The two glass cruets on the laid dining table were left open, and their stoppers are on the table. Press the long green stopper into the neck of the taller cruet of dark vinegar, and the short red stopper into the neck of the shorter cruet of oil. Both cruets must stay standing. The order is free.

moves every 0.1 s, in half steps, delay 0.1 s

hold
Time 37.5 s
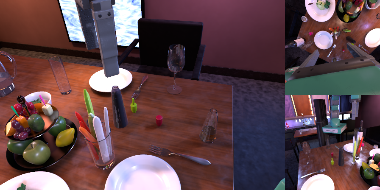C538 R482548338500600500456500590110e566489307

hold
Re506498494
hold
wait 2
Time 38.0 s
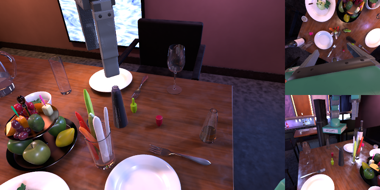C538 R483548338500600500456500590110e567489306

hold
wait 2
Re509488469
R500502500500500500460e512482468
R511512505502506501460
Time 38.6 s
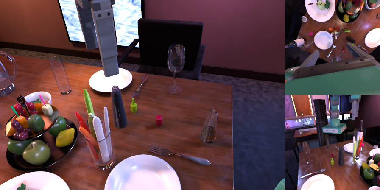C538 R482548338500600500456500590110e567488304

R517526520502512501460
R525550535501524502500
R531566541501532502460
R535568542503536505460
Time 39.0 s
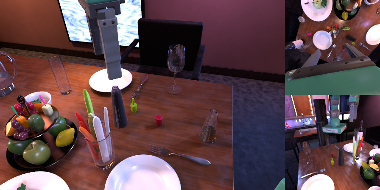C538 R485554341500600500464500593091e570486302

R533568543503538505464
R531564541503538505500
R530562538501536502500
R530560538501536504500
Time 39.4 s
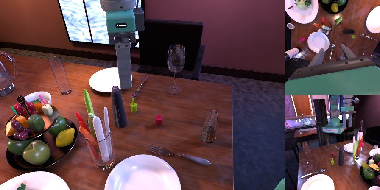C538 R491566349497600502486498599066e574487303

R530558538501538504500
R530556538503538505500
R528558538503538505500
R529560536501538504500
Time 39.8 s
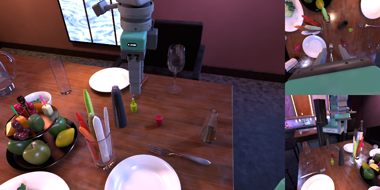C538 R497578357495600503512498599046e576488304

R528558538501536504500
R530558538501536504500
R530560538503536505500
R532564539503538505500
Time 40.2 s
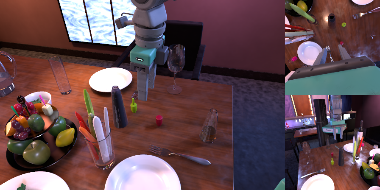C538 R503590364493600505538498593046e577490307

R531568541503538505500
R531568541501534504500
R528566538501530504500
R521552527501522504500
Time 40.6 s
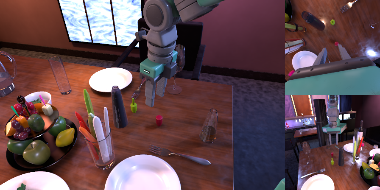C538 R509603372491599508561499579046e576493311

R512538516501514502500
R506520508
R502508501502502501500
R500500500
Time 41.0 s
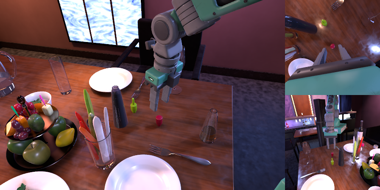C538 R513613377490599509571500570046e575496314

hold
hold
R500518500
R498538499
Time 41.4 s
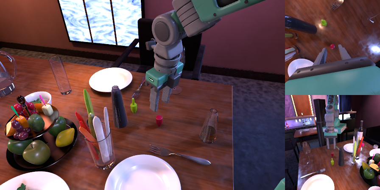C538 R513614377490599510571500570046e575496314

R498558499
R496564499500500500491
R499558498
R500546500500500500485
